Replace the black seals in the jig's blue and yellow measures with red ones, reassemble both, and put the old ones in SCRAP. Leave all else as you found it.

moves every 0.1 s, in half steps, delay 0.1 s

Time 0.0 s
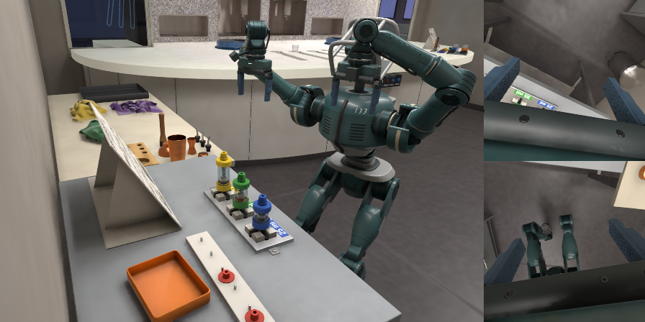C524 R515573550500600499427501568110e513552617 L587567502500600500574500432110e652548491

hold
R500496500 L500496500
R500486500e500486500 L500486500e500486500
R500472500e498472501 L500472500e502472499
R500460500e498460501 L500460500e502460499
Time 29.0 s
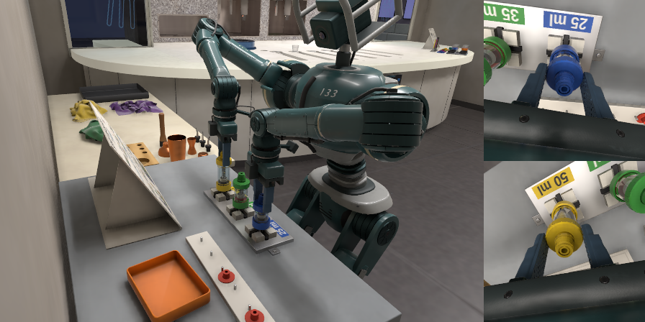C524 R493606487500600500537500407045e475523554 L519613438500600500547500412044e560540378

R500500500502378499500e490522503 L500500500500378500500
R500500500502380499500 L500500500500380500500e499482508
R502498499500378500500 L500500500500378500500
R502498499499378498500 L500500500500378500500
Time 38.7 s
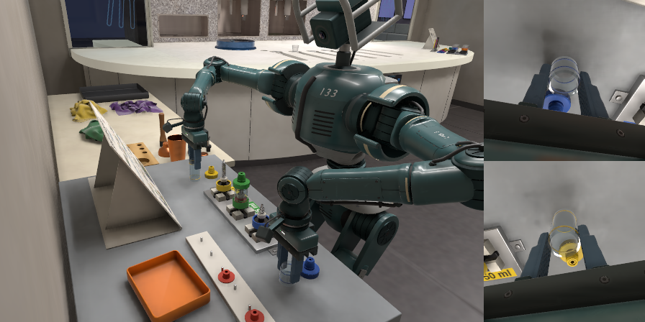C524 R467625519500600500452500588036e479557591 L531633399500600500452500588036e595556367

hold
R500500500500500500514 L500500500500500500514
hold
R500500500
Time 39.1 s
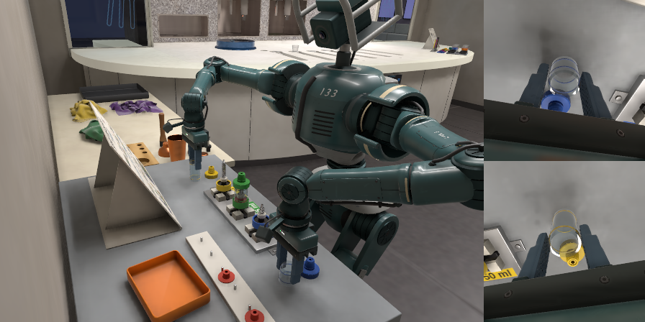C524 R467625518500600500452500588044e479557591 L531633399500600500452500588045e595556367

hold
R500494500 L500496500
R500470500 L500472500
R500442500 L498444501
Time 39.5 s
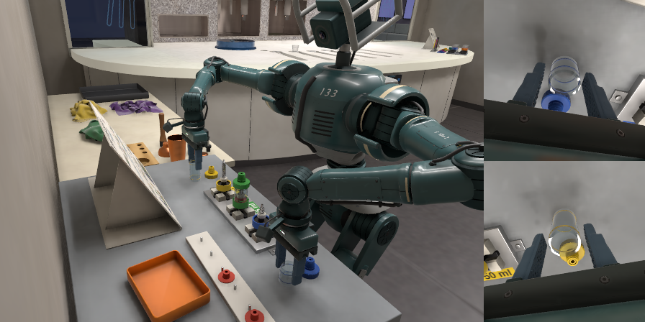C524 R467624518500600500452500588050e479557591 L531632399500600500452500588050e595556367

R503420498e503470500 L496418505e512470503
R509412488500500500476 L495408514500500500476e505464504
R523416470 L488408531
R538426451 L483418550
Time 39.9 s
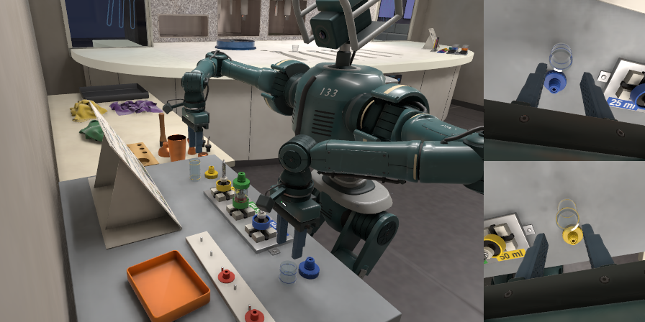C524 R469607517500600499452501588041e480551591 L531614401499600500452500588040e597550367

R551442434 L477434570
R559458426 L472454583
R564474419e470456413 L470474593e415458524
R564490419e473460408 L469492596e411460532
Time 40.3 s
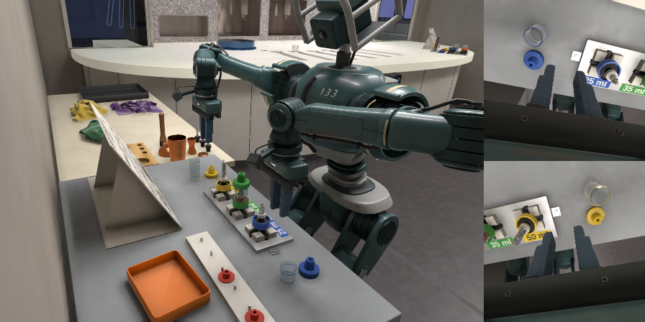C524 R480595502500600500452500588026e474544579 L526602417500600499452501588026e586542369

R556514428e477480412 L471514592
R547534440e481494424 L474534582
R530556460 L480554557503500500500
R517568480 L490564533
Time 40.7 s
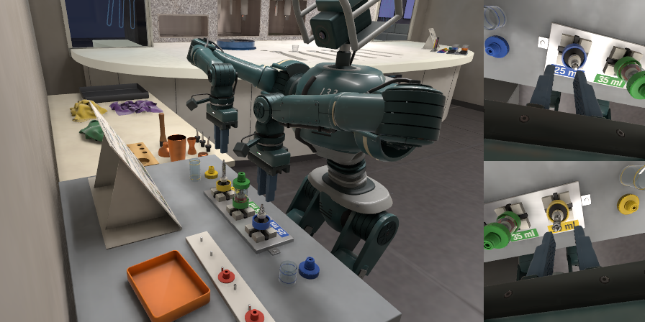C524 R491599488500600500452500588026e469538561 L520606435500600499452501588026e566536377

R507564492 L496560515
R502548499 L499546506
R498526501 L500526500
hold
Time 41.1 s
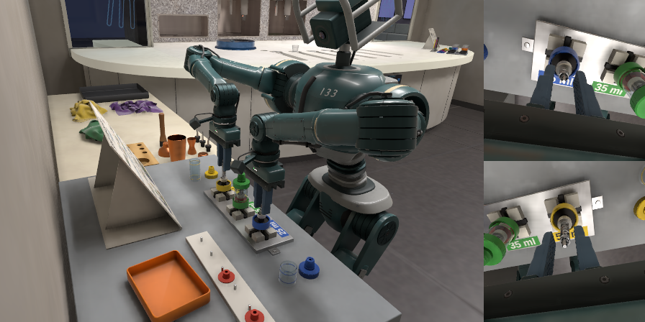C524 R493611487500600500452500588026e467543556 L519617438500600500452500588026e559542378

R500500500 L500500500
R500500500500500500482 L500500500500500500482
L500500500
hold
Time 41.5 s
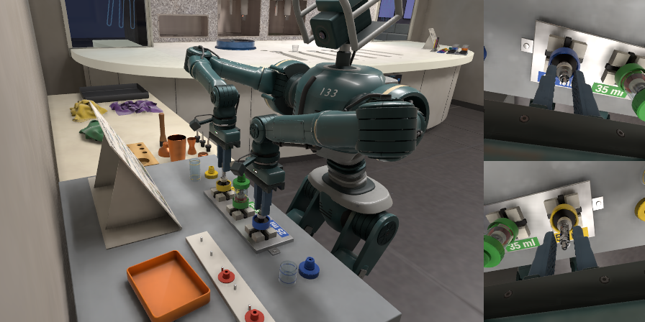C524 R492612487500600500452500588018e467544556 L519617438500600500452500588017e559542378

hold
hold
hold
R500470500 L500478500
R500438500 L500456500
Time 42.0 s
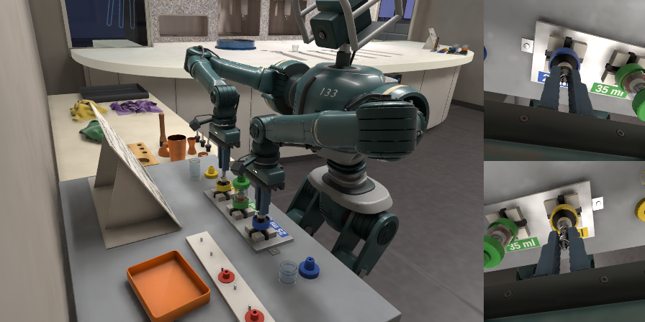C524 R492611487500600500452500588012e467544556 L519617438500600500452500588012e559542378

R500418500e514456509 L500448500
R498416501 L500456497
R494438505 L504476485500500500500
R486472515 L506498471
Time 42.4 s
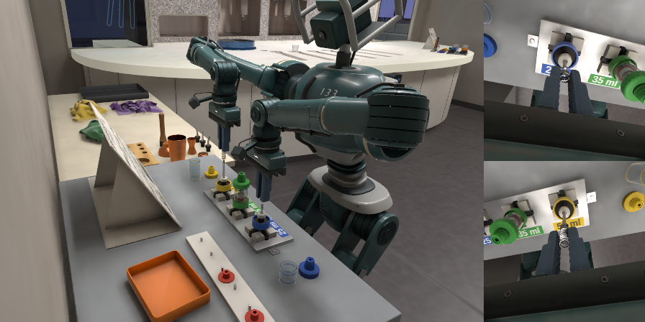C524 R492594487500600499452500588012e469536558 L519607437500600500452500588012e562538378

R472512529 L510522453
R460546540 L513542440
R455572546 L514554435e548530474
R454584545 L512560436
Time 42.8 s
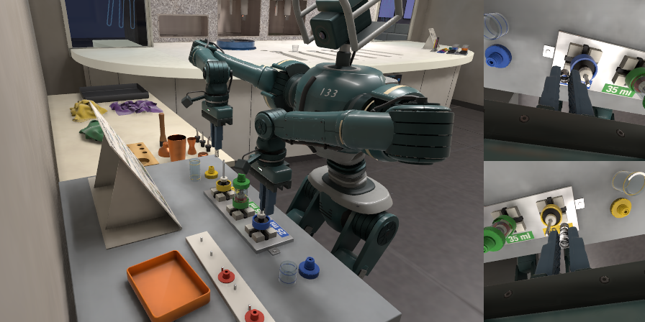C524 R486599493500600500452501588012e470539565 L521613427500600500452500588012e569542374

R457588542 L511566442
R462590539e507540540 L510570447
R468590531 L508568461
R475586524 L505562476
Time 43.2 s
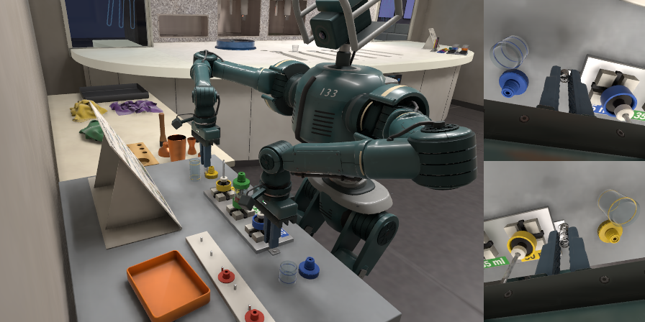C524 R477618502501600500452500588012e471550575 L524627415500600500452500588012e578549369

R488564514 L503546490
R496540505 L500528497
R500516500 L500512500
R500506500
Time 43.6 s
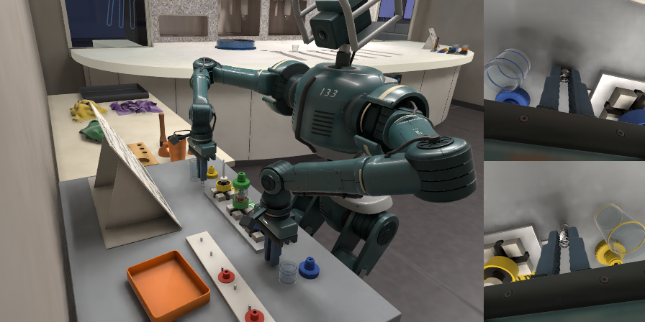C524 R474630505500600500452500588012e471556577 L524636413500600500452500588012e578554369

hold
hold
R500502500500500500515 L500500500500500500514
R500502500500500500514
hold
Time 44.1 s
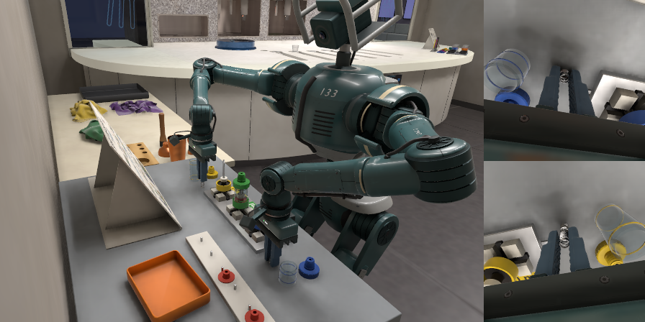C524 R474630505500600500452500588017e471556577 L524636413500600500452500588018e578554369

L500500500
R502484499 L500488500
R502458499 L500468500e504480502
R507430492500500500509 L498446504500500500509
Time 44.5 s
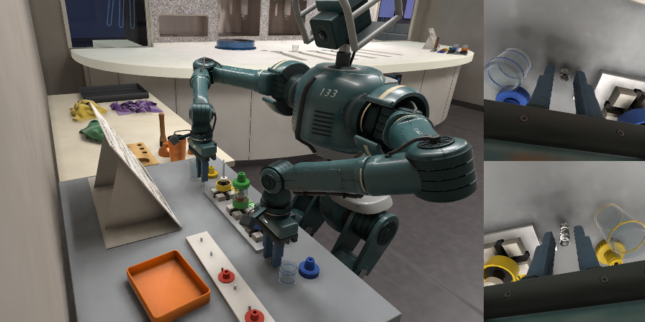C524 R475628505500600500452500588026e471556577 L524634413500600500452500588026e579554369

R515414484 L498430514
R525410474e498454474 L495426526
R534410465 L490428540
R542418459 L488436554
